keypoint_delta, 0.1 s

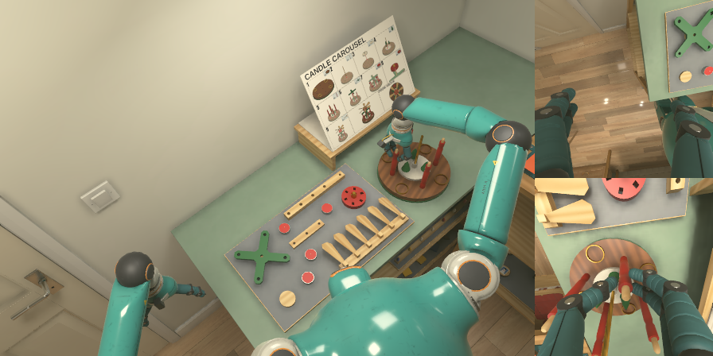R 272 1144 840, 2 100 3, -54 -2 84, 15, tips 0 -17 146, 12 15 147, -12 15 147. L -373 972 312, -1 100 0, 92 1 38, 126, tips 0 75 145, 12 -74 147, -12 -74 147. Base. Camera 1286, -12 82 56, 99 14 0

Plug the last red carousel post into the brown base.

R500500500517500474483499527t500482500i500519500m500519500 L500500500 B500500500
